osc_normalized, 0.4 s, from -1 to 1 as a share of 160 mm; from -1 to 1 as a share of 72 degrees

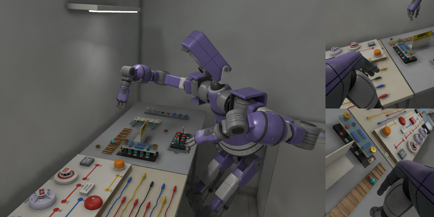R 486 -370 1011, 3 -33 -94, 50 82 -28, 15, tips 15 25 124, 15 68 126, 7 44 74, -10 41 66. L 361 296 1062, -27 -32 -91, -76 65 0, 96, tips 15 12 123, 21 -106 124, 4 -106 125, -13 -107 122. Base. Camera 958 1082 1582, -43 -84 -35, -90 44 5

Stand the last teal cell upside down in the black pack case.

[0.000, 0.000, 0.000, 0.000, 0.000, 0.000, 0.68, 0.000, 0.000, 0.000, 0.000, 0.000, 0.000, 0.000, 0.000, 0.000, 0.000, 0.000, 0.000, 0.000, 0.000, 0.000, 0.000, 0.000, 0.000, -1.00, 0.000, 0.000, 0.000, 0.000, 0.000, 0.000, 0.000, 0.000, 0.000, 0.000, 0.000, 0.000, 0.059, -0.135, 0.000]
